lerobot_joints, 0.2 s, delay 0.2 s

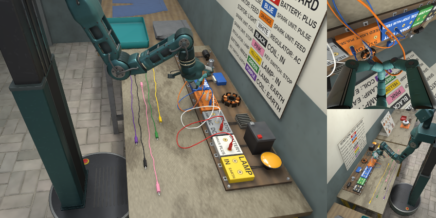R joints 11 16 109 -1 -112 -58, 546 -10 154, 59 43 -68, 38 59 71, 1, tips 0 -5 133, 9 5 137, -9 5 138. Torso joints 746. Base. Camera 233 -894 755, 13 75 -65, 99 -14 3
{"j1.pos": 10.8, "j2.pos": 15.9, "j3.pos": 108.7, "j4.pos": -0.7, "j5.pos": -112.1, "j6.pos": -58.1, "grip.pos": 0, "thumb_x.pos": 0.0, "thumb_y.pos": -5.1, "thumb_z.pos": 133.3, "index_x.pos": 9.1, "index_y.pos": 5.2, "index_z.pos": 137.4, "middle_x.pos": -8.8, "middle_y.pos": 5.1, "middle_z.pos": 137.5, "t1.pos": 745.5, "forward.pos": 0.0, "left.pos": 0.0, "turn_left.pos": 0.0}

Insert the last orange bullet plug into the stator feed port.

{"j1.pos": 7.3, "j2.pos": 18.6, "j3.pos": 91.3, "j4.pos": 7.1, "j5.pos": -103.5, "j6.pos": -46.0, "grip.pos": 0, "thumb_x.pos": 0.0, "thumb_y.pos": 2.4, "thumb_z.pos": 127.9, "index_x.pos": -8.9, "index_y.pos": -5.8, "index_z.pos": 120.3, "middle_x.pos": 10.1, "middle_y.pos": -5.9, "middle_z.pos": 120.5, "t1.pos": 745.6, "forward.pos": 0.0, "left.pos": 0.0, "turn_left.pos": 0.0}
